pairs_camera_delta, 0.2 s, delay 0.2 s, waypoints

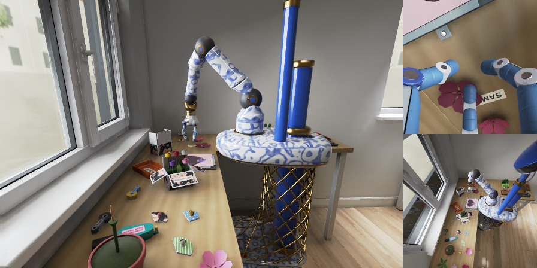R -61 28 1274, 2 97 24, -60 -19 78, 32, tips 0 -24 147, 21 12 147, -21 12 146. Base. Camera 445, -2 -97 -26

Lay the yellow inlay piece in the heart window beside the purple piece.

position x=-41 y=-36 z=+109 rotation rx=+0.5 ry=+0.3 rz=+0.5 thumb thumb_x=+0 thumb_y=+1 thumb_z=+0 index index_x=+0 index_y=+0 index_z=+0 middle middle_x=+0 middle_y=+0 middle_z=+0 | base forward=+0 left=+0 turn_left=-0.1
